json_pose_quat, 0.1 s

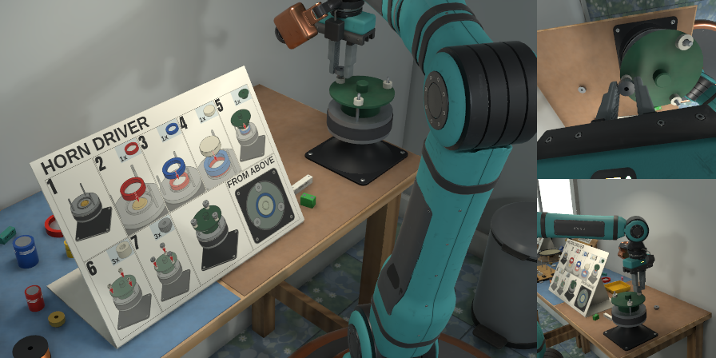R 425 -179 182, 0 0 -100, -97 -26 0, 23. Base. Camera -501 712 818, 65 -50 -58, -61 -79 0
{"arm": {"position": [0.425, -0.179, 0.182], "rotation": [0.001, -0.793, 0.609, -0.001], "gripper": 0.023}, "base": [0.000, 0.000, 0.000]}

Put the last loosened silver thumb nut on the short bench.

{"arm": {"position": [0.424, -0.179, 0.186], "rotation": [-0.003, -0.908, 0.418, -0.001], "gripper": 0.012}}
